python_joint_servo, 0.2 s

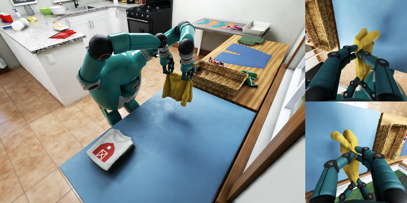R joints 164 36 -99 97 -38 54 163, 355 166 1086, 0 40 -92, -14 91 40, 0, tips 0 -9 146, 12 4 148, -12 4 147. L joints 151 55 -101 89 -63 111 -32, 482 180 1087, -7 40 -91, -2 -92 -40, 0, tips 0 11 146, 12 -4 147, -12 -5 147. Torso joints 388. Base. Camera 852 -510 1574, -52 54 -66, 73 68 -3
right.servo_j([2.859, 0.636, -1.735, 1.696, -0.656, 0.942, 2.839])
right.gripper.move(0.000)
right.move_thumb(0.000, -0.009, 0.146)
right.move_index(0.012, 0.004, 0.148)
right.move_middle(-0.012, 0.004, 0.147)
left.servo_j([2.628, 0.964, -1.758, 1.552, -1.098, 1.944, -0.567])
left.gripper.move(0.000)
left.move_thumb(0.000, 0.011, 0.146)
left.move_index(0.012, -0.004, 0.147)
left.move_middle(-0.012, -0.005, 0.147)
torso.move(0.388)
base.move(0.000, 0.000, 0.000)

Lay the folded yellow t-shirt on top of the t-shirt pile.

right.servo_j([2.859, 0.638, -1.735, 1.698, -0.655, 0.941, 2.840])
right.move_thumb(0.000, 0.017, 0.131)
right.move_index(0.012, -0.017, 0.136)
right.move_middle(-0.012, -0.016, 0.136)
left.servo_j([2.629, 0.963, -1.758, 1.550, -1.098, 1.945, -0.568])
left.move_thumb(0.000, -0.015, 0.131)
left.move_index(0.012, 0.016, 0.136)
left.move_middle(-0.012, 0.016, 0.136)
base.move(-0.006, -0.034, 0.001)
